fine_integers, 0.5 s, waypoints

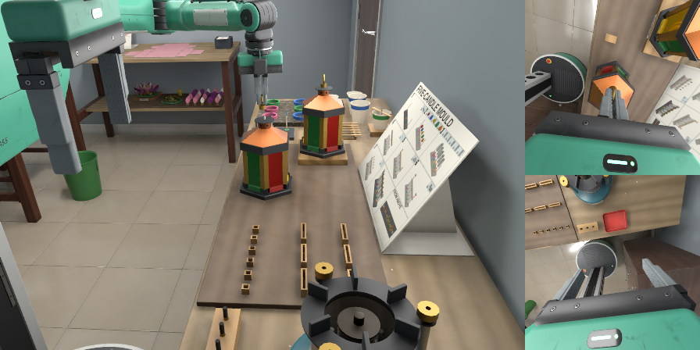R 404 -296 434, 0 0 -100, 0 -100 0, 110. L 503 421 247, 1 0 -100, 100 8 1, 4. Base. Camera 594 -660 575, -8 89 -45, 100 7 -3
40378,-29604,43374,31409,8,-28,11000,50349,42103,24719,21307,23000,151,429,0,0,0

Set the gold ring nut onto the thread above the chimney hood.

40383,-29660,43327,31419,6,-28,11000,51103,37050,25746,20889,23343,95,41,-1,5,-1
